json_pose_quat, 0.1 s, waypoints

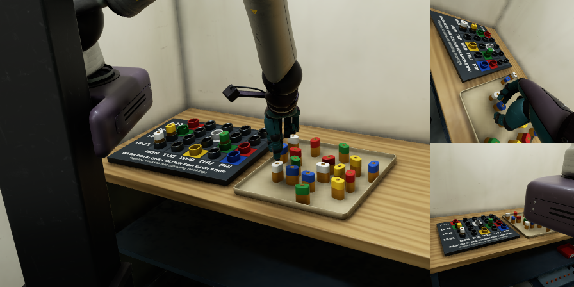R 324 -305 109, 1 0 -100, 99 16 1, 27, tips 14 26 124, 23 68 126, 6 68 125, -10 41 66, -21 39 60. Camera -842 -457 629, 90 22 -39, 20 -98 -9
{"arm": {"position": [0.324, -0.305, 0.109], "rotation": [0.002, 0.647, 0.762, 0.003], "gripper": 0.027, "thumb": [0.014, 0.026, 0.124], "index": [0.023, 0.068, 0.126], "middle": [0.006, 0.068, 0.125], "ring": [-0.010, 0.041, 0.066], "little": [-0.021, 0.039, 0.060]}}

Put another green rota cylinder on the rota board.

{"arm": {"position": [0.297, -0.337, 0.107], "rotation": [0.001, 0.687, 0.727, 0.002], "thumb": [0.015, 0.026, 0.124], "ring": [-0.010, 0.040, 0.066]}}
